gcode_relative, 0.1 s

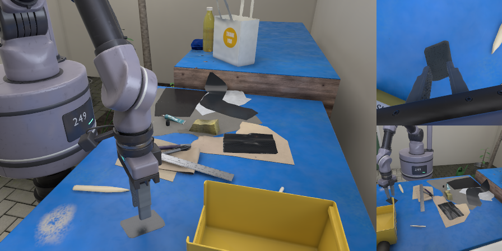R 466 -264 51, 0 0 -100, -67 74 0, 30. Camera 667 -658 477, -22 85 -48, 97 25 0

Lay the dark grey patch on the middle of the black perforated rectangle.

G91 G1 X-0.2 Y0.2 Z-8.8
